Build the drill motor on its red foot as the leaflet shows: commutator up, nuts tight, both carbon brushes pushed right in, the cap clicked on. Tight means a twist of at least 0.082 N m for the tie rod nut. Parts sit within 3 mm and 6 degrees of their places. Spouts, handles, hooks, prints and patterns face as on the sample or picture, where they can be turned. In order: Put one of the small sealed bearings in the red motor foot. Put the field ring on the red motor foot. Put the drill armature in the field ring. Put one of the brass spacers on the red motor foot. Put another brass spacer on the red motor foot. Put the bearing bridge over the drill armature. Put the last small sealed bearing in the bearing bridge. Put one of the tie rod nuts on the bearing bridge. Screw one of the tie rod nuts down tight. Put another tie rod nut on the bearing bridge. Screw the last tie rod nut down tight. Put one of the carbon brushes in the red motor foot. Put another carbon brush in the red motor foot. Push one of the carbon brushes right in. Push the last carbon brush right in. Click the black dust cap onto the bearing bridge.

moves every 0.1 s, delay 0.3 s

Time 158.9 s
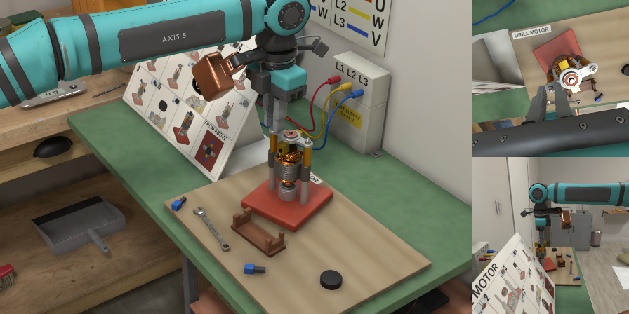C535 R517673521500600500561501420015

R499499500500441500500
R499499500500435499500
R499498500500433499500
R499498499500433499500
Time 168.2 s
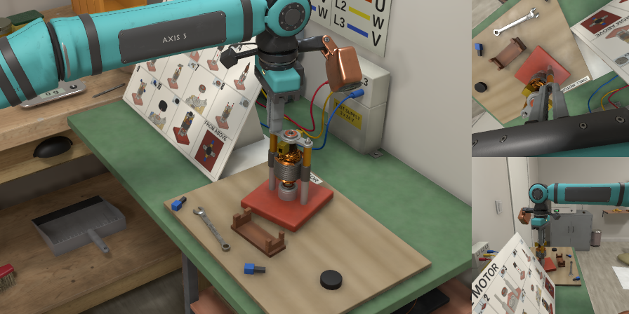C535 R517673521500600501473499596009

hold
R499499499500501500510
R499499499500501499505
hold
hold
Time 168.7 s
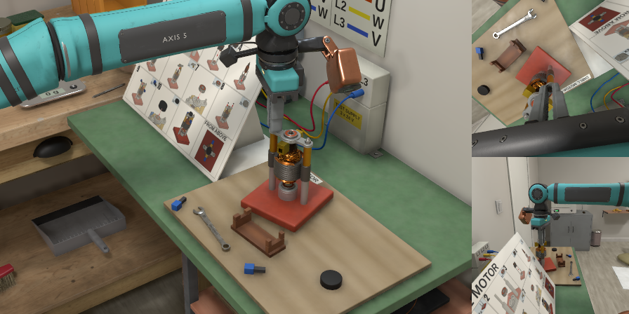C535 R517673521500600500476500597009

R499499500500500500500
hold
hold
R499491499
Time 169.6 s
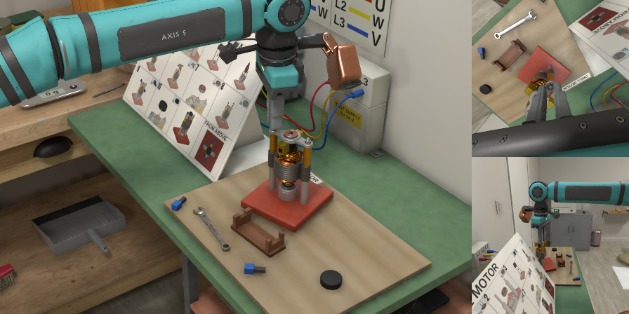C535 R517671520500600500477500597014

R487518450501507494500
R486523445501508494500
R486528443500509493500
R486531443500509493500
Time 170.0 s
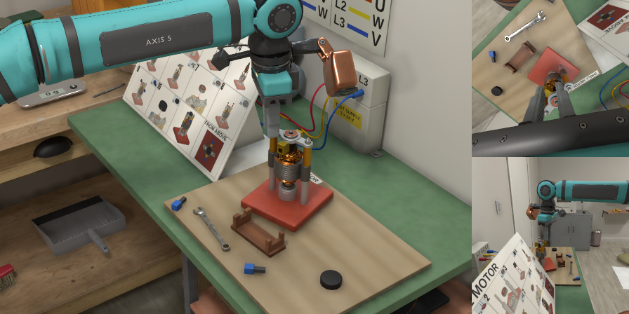C535 R515671510504600502482499598031

R486533444499509493500
R486535445499509493500
R487536448499509493500
R488538452499508493500
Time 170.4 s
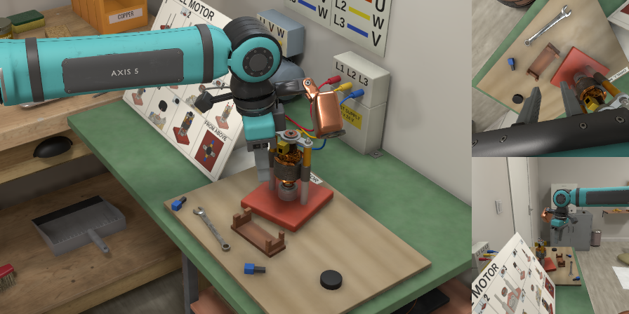C535 R510681491512599502492499600034

R490537461499507494500
R492535471499506495500
R495529482499505496500
R497522490
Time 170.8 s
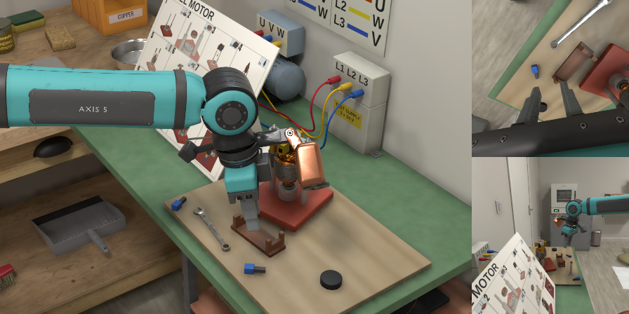C535 R507693474520598500503499600034

R498512495500502498500
hold
hold
hold
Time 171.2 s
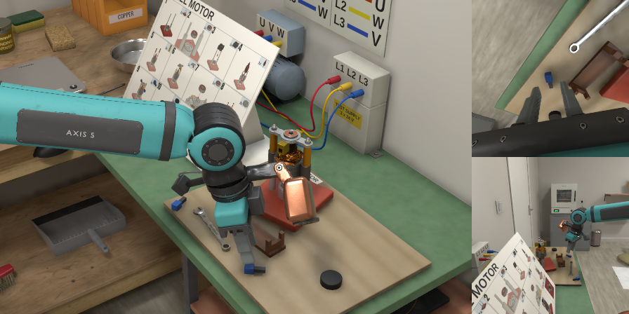C535 R505703468524597498508500600034

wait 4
R498508500499501500500
R496517501499502500500
R496522501
R497520501
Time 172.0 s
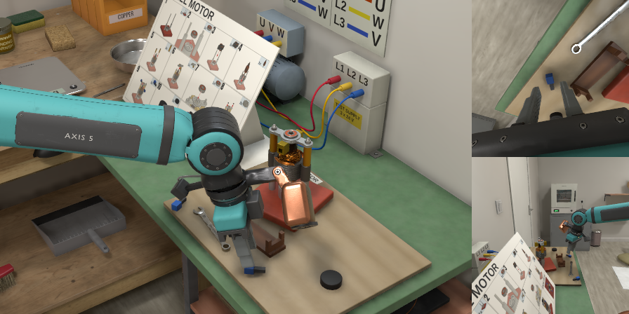C535 R505704467524597498508500600034

R498512500
hold
hold
R499499500
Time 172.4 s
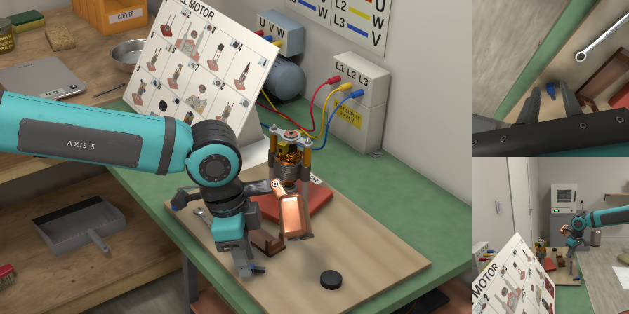C535 R505711468524597497510500599034

R499499500500500500466
hold
hold
hold
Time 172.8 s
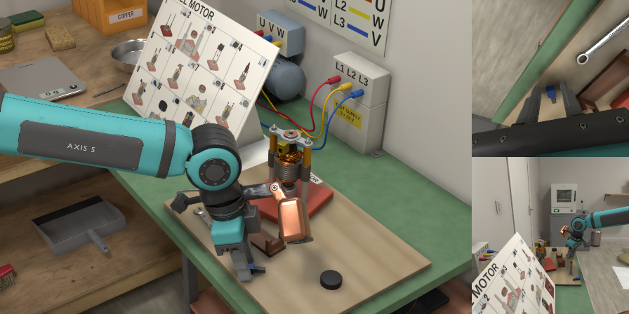C535 R504712468524597497510500599032

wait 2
R499491500500502500500
R500483500500504500500
R500473501500510500500
R501468503500515500500
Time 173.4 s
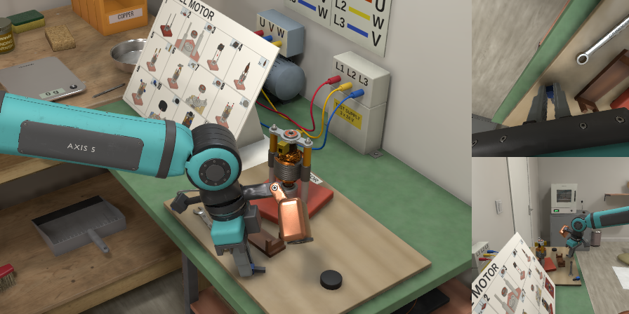C535 R504712468524597497510500599012

R503464506500520500500
R505462510500522500500
R507462513500524500500
R509463517500524500500
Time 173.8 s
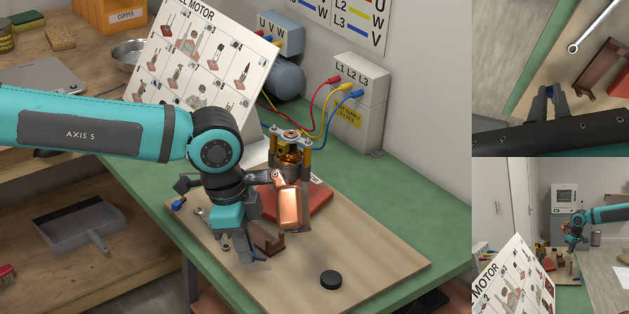C535 R505703468524597494522500598012

R511466521500524500500
R512469524500524500500
R513472526500524500500
R514474527500524500500
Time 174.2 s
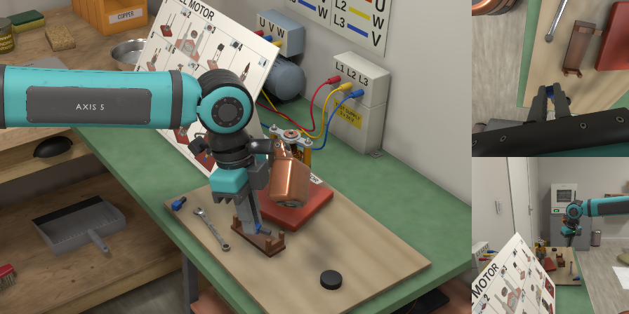C535 R507691473521597488548500588012

R515476528500524500500
R515477530500524500500
R516479531500524500500
R516481532500524500500
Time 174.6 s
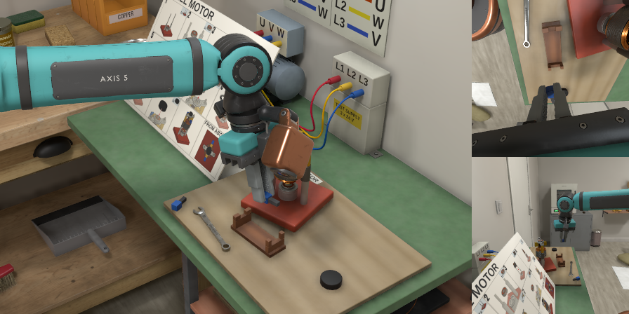C535 R512682481517597483570500571012

R516482533500524500500
R516483533500524500500
R516484534500524500500
R517485533500524500500
